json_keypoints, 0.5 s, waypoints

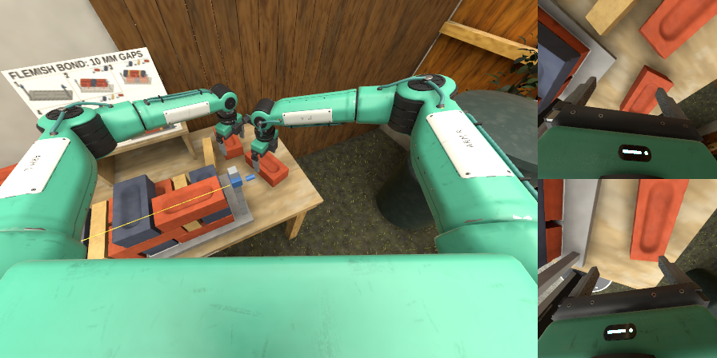R 593 7 188, 0 1 -100, 84 -54 -1, 110. L 681 143 188, -1 1 -100, 84 -54 -1, 110. Base. Head -1 56. Camera 128 0 739, 56 -1 -83, -1 -100 0
{"right": {"points": [593.8, 6.7, 308.4, 538.6, 42.5, 188.8, 648.0, -27.8, 187.9]}, "left": {"points": [682.2, 142.1, 307.9, 736.1, 107.5, 187.4, 626.8, 178.0, 188.5]}, "base": [0.0, 0.0, 0.000], "head": [-0.014, 0.976]}

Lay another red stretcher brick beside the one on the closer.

{"right": {"points": [623.8, -49.1, 235.1, 581.2, 1.3, 115.6, 666.0, -97.3, 114.6]}, "left": {"points": [745.1, 55.0, 235.1, 787.6, 6.5, 114.9, 703.1, 105.2, 115.4]}, "base": [0.0, 0.1, 0.000]}
